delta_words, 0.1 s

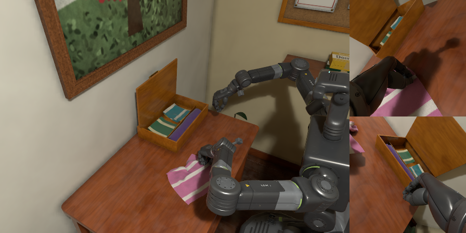R 251 860 1152, 0 100 0, -99 0 11, 0, tips 15 41 124, 21 51 126, 4 49 125, -12 51 122, -28 53 109. L 172 961 854, 1 100 0, 52 0 -85, 0, tips 16 -39 125, 21 -53 126, 4 -52 126, -12 -47 122, -27 -49 109. Camera 982, 0 62 78, 100 0 0

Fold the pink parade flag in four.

R right 0t501503499i500497499m500499500r500500500l500501500 L right 6 away 21 ccw 3t501476490i499513495m501508496r500500500l500500500
